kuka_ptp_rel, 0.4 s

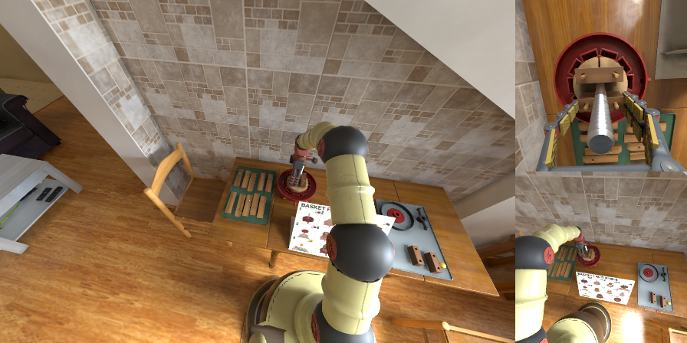R joints -3 36 28 72 1 44 -81, 702 38 886, -1 1 -100, -99 11 1, 87. Torso joints 265. Base. Camera 56 199 1749, 61 6 -79, 9 -100 0

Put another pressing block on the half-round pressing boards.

PTP_REL {A1 0.02, A2 0.48, A3 -0.07, A4 -0.35, A5 -0.01, A6 0.10, A7 -0.01}
GRIP(102.0)
